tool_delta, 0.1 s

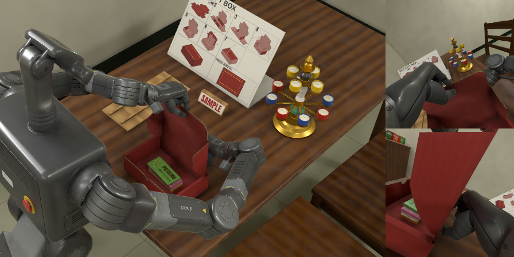R 66 1415 1227, -48 87 8, -65 -41 63, 27, tips 15 17 124, 15 76 125, 6 43 74, -10 41 66, -22 39 59. L 33 1206 1233, 42 90 7, -68 37 -64, 0, tips 16 -39 124, 17 -50 125, 7 -44 64, -10 -41 57, -21 -40 52. Base. Camera 1468, 3 72 69, 100 -5 0

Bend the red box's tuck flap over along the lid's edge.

R500500500500500500501t500500500i500500500m500500499r500500500l500500500 L499507499535500509500t504469484i507532481m500500499r499500499l500499499 B500500500
